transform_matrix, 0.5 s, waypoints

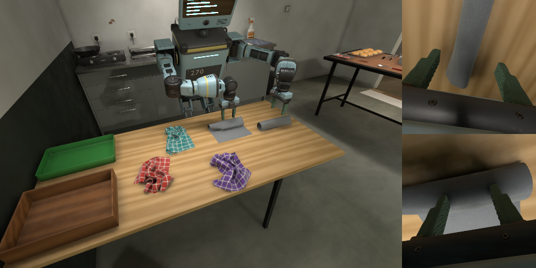R 469 13 65, 1 -1 -100, 2 100 -1, 60. L 585 278 113, -1 -1 -100, -100 0 1, 80. Base. Camera 1370 -480 681, -76 26 -59, 35 94 -4
right matrix: -1.000 0.017 0.009 0.469 0.017 1.000 -0.007 0.013 -0.009 -0.007 -1.000 0.065; gripper: 0.060
left matrix: 0.001 -1.000 -0.007 0.585 -1.000 -0.001 -0.006 0.278 0.006 0.007 -1.000 0.113; gripper: 0.080
base: 0.000 0.000 0.000

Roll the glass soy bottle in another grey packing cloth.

right matrix: -1.000 0.023 0.006 0.469 0.023 1.000 -0.005 0.013 -0.007 -0.005 -1.000 0.061
left matrix: 0.002 -1.000 -0.012 0.585 -1.000 -0.002 -0.003 0.278 0.003 0.012 -1.000 0.113
base: 0.000 -0.001 0.000
